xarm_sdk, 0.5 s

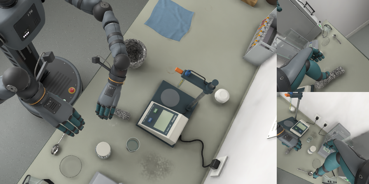R 490 -243 329, 0 0 -100, 100 0 0, 96, tips 15 -12 123, 21 106 124, 4 106 125, -13 107 122, -28 104 102. L 543 -106 79, 12 -22 -97, -8 97 -23, 52, tips 15 -14 124, 21 -80 125, 4 -80 125, -12 -80 122, -28 -82 109. Camera 717 -351 1205, -8 32 -94, 85 51 10
right.set_servo_cartesian([489.9, -243.2, 328.5, -179.9, 0.0, 89.9])
right.set_gripper_position(850)
right.move_thumb(14.9, -12.0, 123.1)
right.move_index(21.1, 105.6, 124.2)
right.move_middle(3.9, 106.3, 125.3)
right.move_ring(-12.6, 106.7, 121.6)
right.move_little(-28.2, 104.3, 102.2)
left.set_servo_cartesian([543.1, -105.7, 79.2, -166.5, 5.4, -173.7])
left.set_gripper_position(457)
left.move_thumb(15.1, -13.7, 124.3)
left.move_index(20.8, -80.2, 125.1)
left.move_middle(4.3, -80.3, 125.1)
left.move_ring(-12.1, -80.5, 121.5)
left.move_little(-27.6, -82.2, 109.3)

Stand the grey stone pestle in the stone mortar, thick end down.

right.set_servo_cartesian([490.1, -244.6, 328.3, -180.0, 0.0, 89.9])
left.set_servo_cartesian([542.7, -85.8, 25.9, -167.0, 2.6, -171.6])
left.set_gripper_position(358)
left.move_thumb(15.2, -19.1, 124.3)
left.move_index(20.8, -74.6, 125.1)
left.move_middle(4.3, -74.4, 125.1)
left.move_ring(-12.1, -74.4, 121.5)
left.move_little(-27.6, -76.8, 109.3)
